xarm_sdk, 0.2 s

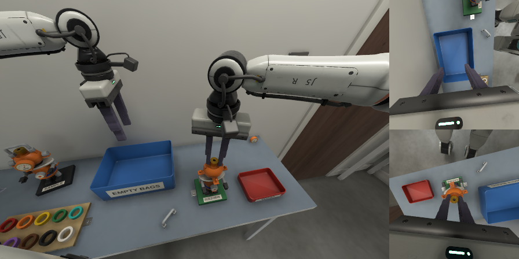R 405 16 200, 0 0 -100, -4 100 0, 25. L 418 319 257, 0 0 -100, -91 -41 0, 67. Base. Head 13 40. Camera 153 19 529, 75 17 -64, 23 -97 0
right.set_servo_cartesian([405.4, 16.0, 199.9, -179.8, 0.0, -177.5])
right.set_gripper_position(164)
left.set_servo_cartesian([418.5, 319.4, 257.2, -179.9, 0.0, -66.0])
left.set_gripper_position(448)
base.move(0.0, 0.0, 0.0)
head.move(13.2, 40.1)

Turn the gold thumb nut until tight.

right.set_servo_cartesian([405.5, 16.0, 200.1, -179.8, 0.0, -203.5])
right.set_gripper_position(1)
left.set_servo_cartesian([418.6, 319.6, 256.9, -179.9, 0.0, -66.0])
